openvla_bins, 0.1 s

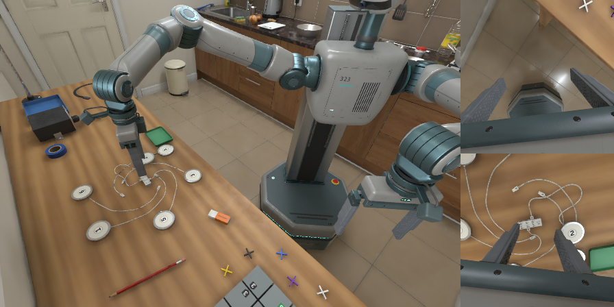R -280 32 725, -1 74 67, -32 -64 70, 69. L 332 185 554, -1 75 66, -100 -6 5, 128. Camera 574, 1 -75 -66

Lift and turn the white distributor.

128 131 128 129 121 122 137 128 128 128 128 128 128 255
